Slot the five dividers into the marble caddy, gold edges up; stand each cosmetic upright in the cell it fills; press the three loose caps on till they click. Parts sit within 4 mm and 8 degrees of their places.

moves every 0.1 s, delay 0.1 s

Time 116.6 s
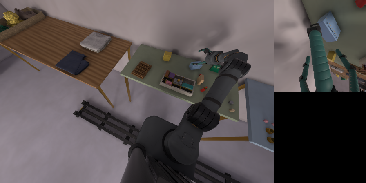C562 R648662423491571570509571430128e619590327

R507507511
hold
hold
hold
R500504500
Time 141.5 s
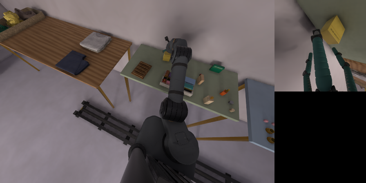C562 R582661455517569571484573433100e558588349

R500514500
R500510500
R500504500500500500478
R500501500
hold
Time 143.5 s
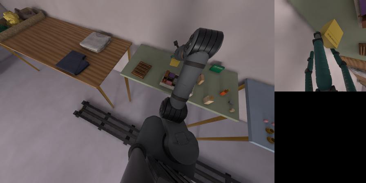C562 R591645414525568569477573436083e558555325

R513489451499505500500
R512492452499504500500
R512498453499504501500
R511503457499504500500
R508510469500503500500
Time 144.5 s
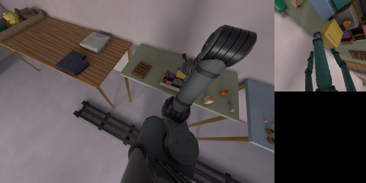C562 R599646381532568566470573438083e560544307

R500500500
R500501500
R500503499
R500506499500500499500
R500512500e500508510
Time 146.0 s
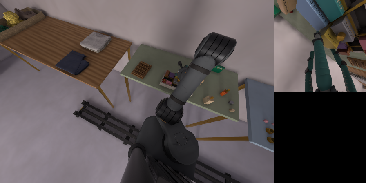C562 R599663381533568566471573438083e565555318

hold
hold
hold
R500500500500499500510
R500500500500499500508
hold
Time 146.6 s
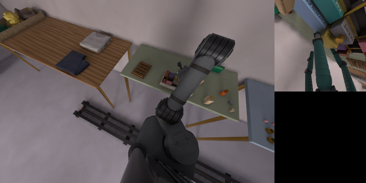C562 R599664381532568566472573438086e566557320

hold
hold
hold
R500490500
R500480500
R500476499
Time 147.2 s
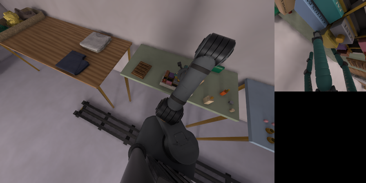C563 R599662381532568566472573438091e565555319

R500478499e486487482
R500487500
hold
hold
hold
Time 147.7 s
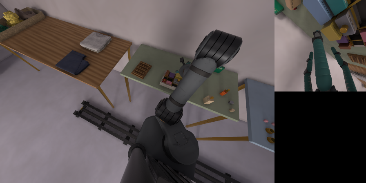C562 R599653381532568566472573438091e560550312

hold
B500492500
B500477500
B500461500
R505499498 B500450501
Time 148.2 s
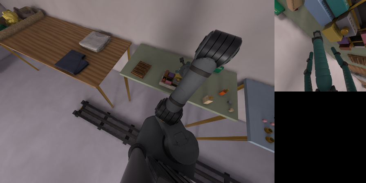C563 R599653381532568566472573438091e562549311

R502499499500500500500 B500445501
B500447501
B499456500
B499469500
B500484500
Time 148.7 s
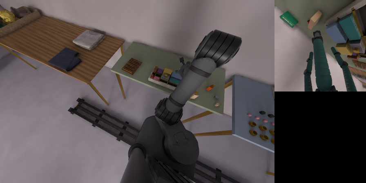C562 R598654381532568566472573438091e559550312

hold
hold
hold
hold
hold
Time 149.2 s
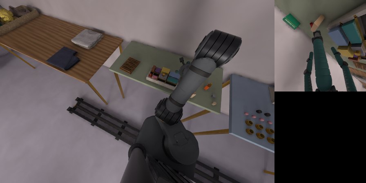C563 R599653381532568566472573438091e560550312

hold
hold
R501495501496496498509
R503492503492492495500
R505495505486486492500
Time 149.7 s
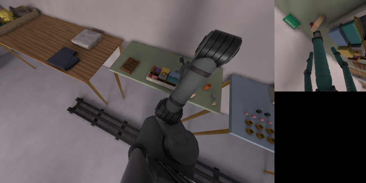C562 R599653381532569565474572436091e560549311

R506501505482482490500
R507504505483481491500
R506506505486483493500
R506506504487485494500
R504506504489486495500
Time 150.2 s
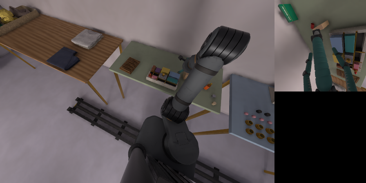C562 R602653384526581552507552415100e564547313

R504506504491487497500
R504506502491487497500
R504506502491486497500
R503508504489482497500
R503511505486477497500
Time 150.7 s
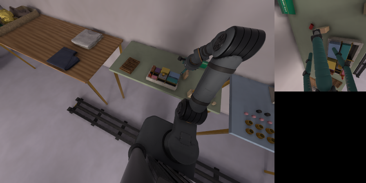C562 R604656385522588542531534411100e577548315

R504513506484474498500
R504512507484472499500
R505511507484471500500
R506511507485471500500
R508512506486470502500
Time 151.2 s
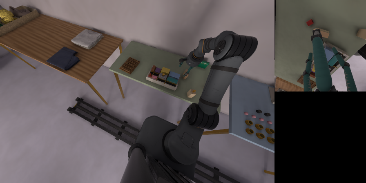C562 R607662389510597521573507432100e587559324

R507512506487471503500
R507510505490475503500
R504507505493481503500
R503503503496489502500
R501501501
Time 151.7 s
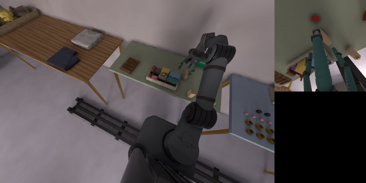C563 R611667391499600501596501474100e593577337

R501500500500499499500
hold
hold
R500502501
R501505500
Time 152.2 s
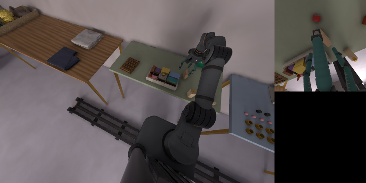C562 R611668392499600500597500478100e593579338

R501510500
R500514500
R500512500
R500506500500501500477
R500502500
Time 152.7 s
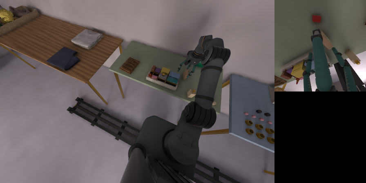C562 R611673392500600499597500478100e594581339

hold
R500501500
hold
hold
hold
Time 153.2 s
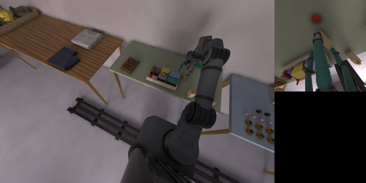C562 R611673392500600500597500477083e594581339

hold
R500491500500499501504
R499480499
R495467498500497500500
R490460496500494499500
R481458492499488499500
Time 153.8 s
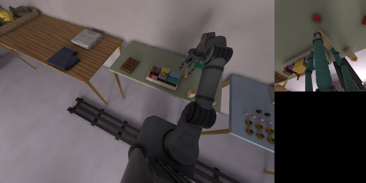C563 R611668391499600500598501478083e593577337

R471463488499482500500
R464471484499477500500
R459477481499474500500
R456485480499472500500
R454491480499470501500
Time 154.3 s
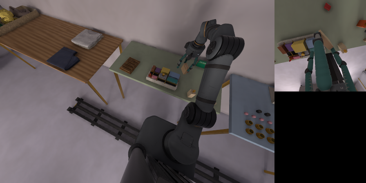C562 R597648386500600500600500509083e583561328

R453496480499470501500
R453499480499470500500
R453501480499469500500
R453504480499470500500
R456509481499472500500
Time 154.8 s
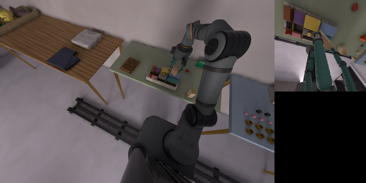C562 R570645374500600500575500566083e571551318

R462514483499475500500
R474517489500483501500
R486518494500491501500
R495511498
hold
